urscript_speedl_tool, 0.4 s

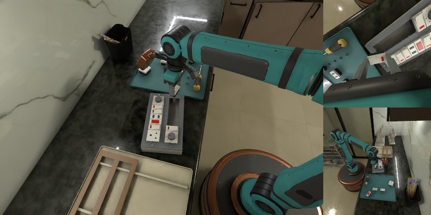R 41 570 493, 0 100 0, -49 0 -87, 49. Base. Camera 692, -2 82 57, 100 3 0

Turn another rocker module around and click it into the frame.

speedl(in_tool([0.070, 0.107, 0.001, 0.00, 0.01, 1.46]), a=5)
rq_move(165)
set_base([0.000, 0.000, 0.000])
